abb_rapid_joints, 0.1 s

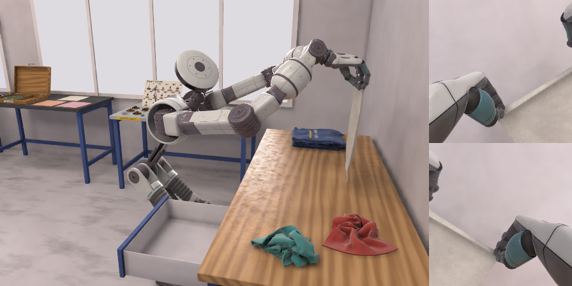R joints 132 17 -54 71 43 -76 35, 984 -11 1336, 47 8 -88, 87 15 48, 0, tips 20 51 153, 31 60 154, 6 64 155. L joints 149 40 -84 83 55 -73 53, 948 236 1332, 47 8 -88, -87 -14 -48, 0, tips 19 -53 151, 26 -65 153, 4 -68 154. Torso joints 317. Base. Camera 1022 -1729 1587, -38 87 -31, 92 40 0
T_ROB_R: MoveAbsJ [132.0,17.4,-54.0,71.3,42.9,-75.7,34.7], vmax, fine, tool0;
T_ROB_R: g_MoveTo 0.0;
T_ROB_R: Set_thumb [20.4,50.7,152.6];
T_ROB_R: Set_index [30.9,59.7,154.0];
T_ROB_R: Set_middle [5.6,64.5,154.5];
T_ROB_L: MoveAbsJ [148.9,40.4,-83.7,83.1,54.6,-73.0,52.8], vmax, fine, tool0;
T_ROB_L: g_MoveTo 0.0;
T_ROB_L: Set_thumb [19.2,-53.3,150.9];
T_ROB_L: Set_index [26.2,-64.8,153.1];
T_ROB_L: Set_middle [4.1,-68.0,154.3];
Set_torso [316.7];
Set_base [0.0,0.0,0.0];

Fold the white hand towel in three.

T_ROB_R: MoveAbsJ [132.2,15.5,-54.6,67.5,41.1,-72.3,34.6], vmax, fine, tool0;
T_ROB_R: Set_thumb [26.1,83.5,137.2];
T_ROB_R: Set_index [27.9,39.4,143.8];
T_ROB_R: Set_middle [6.7,53.1,148.5];
T_ROB_L: MoveAbsJ [147.8,40.0,-83.5,80.2,52.8,-69.9,51.7], vmax, fine, tool0;
T_ROB_L: Set_thumb [25.4,-80.8,137.7];
T_ROB_L: Set_index [28.9,-46.6,144.8];
T_ROB_L: Set_middle [6.1,-57.1,148.8];
Set_base [-0.1,0.0,0.0];
